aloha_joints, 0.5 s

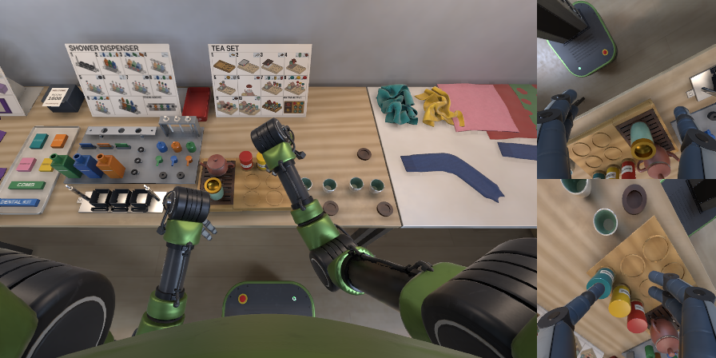R joints -28 14 97 -34 -89 -125, 550 -39 961, 0 1 -100, -84 54 0, 59, tips 0 -39 146, 12 38 147, -12 37 146. L joints -12 -22 136 -37 -95 -122, 341 232 967, 0 0 -100, 57 82 0, 126, tips 0 75 145, 12 -74 146, -12 -74 146. Torso joints 707. Base. Head 0 62. Camera 97 1 1694, 47 0 -88, 0 -100 0
[-0.218, -0.381, 2.366, -0.644, -1.656, -2.124, 1.00, 0.000, 0.075, 0.145, 0.012, -0.074, 0.146, -0.012, -0.074, 0.146, -0.491, 0.251, 1.693, -0.592, -1.550, -2.188, 0.47, 0.000, -0.039, 0.146, 0.012, 0.038, 0.147, -0.012, 0.037, 0.146, 0.707, 0.000, 0.000, 0.000, -0.001, 1.082]

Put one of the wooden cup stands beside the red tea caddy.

[-0.218, -0.380, 2.365, -0.645, -1.656, -2.124, 1.00, 0.000, 0.076, 0.145, 0.012, -0.074, 0.147, -0.012, -0.074, 0.147, -0.278, -0.015, 2.007, -0.578, -1.573, -2.263, 0.47, 0.000, -0.039, 0.146, 0.012, 0.038, 0.147, -0.012, 0.037, 0.146, 0.707, 0.000, 0.000, 0.000, -0.002, 1.081]
